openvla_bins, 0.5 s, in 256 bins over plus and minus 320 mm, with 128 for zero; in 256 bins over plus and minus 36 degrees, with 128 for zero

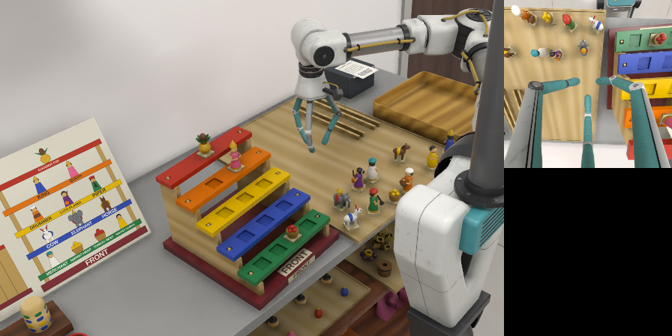R 162 -65 1504, 10 80 59, -97 22 -13, 37, tips 0 -25 200, 22 13 200, -22 12 200. Base. Camera 1028, -9 -81 -57

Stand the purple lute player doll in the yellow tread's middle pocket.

166 139 151 126 133 133 54 128 128 128 128 128 128 128 128 128 128 128 128
